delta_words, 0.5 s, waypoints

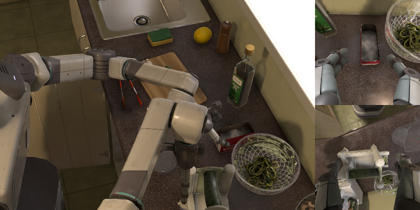R 98 1087 659, 0 100 0, -1 0 100, 126, tips 0 -75 146, 12 74 147, -12 74 147. L 244 1253 928, 65 74 16, 23 0 -97, 91, tips 0 56 146, 12 -53 147, -12 -53 147. Camera 2190, 2 77 64, 100 -3 0

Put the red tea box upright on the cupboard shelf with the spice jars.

R right 0 tipaway 0 L right 38 down 43 away 11 tipaway 0 close 1t500498499i500500500m500500500
